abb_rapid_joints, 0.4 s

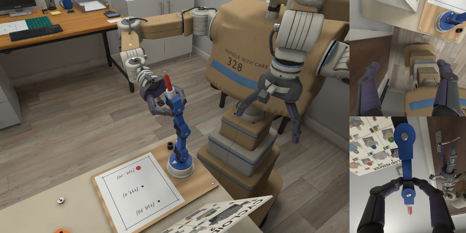R joints 89 44 -94 103 5 14 14, 492 -20 1040, 28 96 0, -90 26 34, 13, tips 0 -14 145, 0 15 146. L joints 144 17 -109 96 -84 47 -107, 370 177 1024, 0 0 -100, 0 -100 0, 126, tips 0 75 146, 0 -74 147. Torso joints 379. Base. Camera 847 296 1422, -57 -51 -65, -67 74 0
T_ROB_R: MoveAbsJ [88.5,44.0,-93.7,103.5,4.9,14.2,14.4], vmax, fine, tool0;
T_ROB_R: g_MoveTo 12.9;
T_ROB_R: Set_thumb [0.0,-14.5,145.3];
T_ROB_R: Set_index [0.0,15.1,145.8];
T_ROB_L: MoveAbsJ [143.8,17.3,-109.3,96.2,-83.7,46.7,-106.8], vmax, fine, tool0;
T_ROB_L: g_MoveTo 126.1;
T_ROB_L: Set_thumb [0.0,74.6,146.0];
T_ROB_L: Set_index [0.0,-74.0,146.6];
Set_torso [378.6];
Set_base [0.0,0.0,0.0];

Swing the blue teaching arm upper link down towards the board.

T_ROB_R: MoveAbsJ [85.0,44.2,-90.4,101.7,3.4,11.5,29.3], vmax, fine, tool0;
T_ROB_R: g_MoveTo 0.0;
T_ROB_R: Set_thumb [0.0,17.0,126.7];
T_ROB_R: Set_index [0.0,-26.7,117.3];
T_ROB_L: MoveAbsJ [143.8,17.3,-109.2,96.2,-83.7,46.7,-106.7], vmax, fine, tool0;
Set_base [0.2,0.0,0.0];
